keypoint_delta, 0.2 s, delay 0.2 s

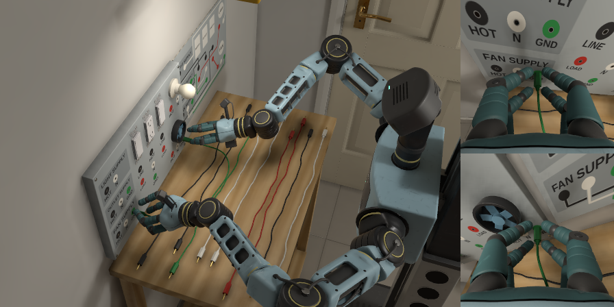R -102 1055 1116, -94 32 14, 29 50 81, 12, tips 19 -14 131, 19 14 131, -19 14 131, -19 -14 131. L -214 1034 807, -83 41 38, 33 -17 93, 12, tips 19 14 132, 19 -14 131, -19 -14 131, -19 14 131. Base. Camera 1169, 0 71 70, 100 0 0

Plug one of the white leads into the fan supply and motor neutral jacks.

R548491512505512532519514536t500499500i500502500m500503500r500498500 L557501503485503473492504461t500501500i500498500m500497500r500502500 B499500500
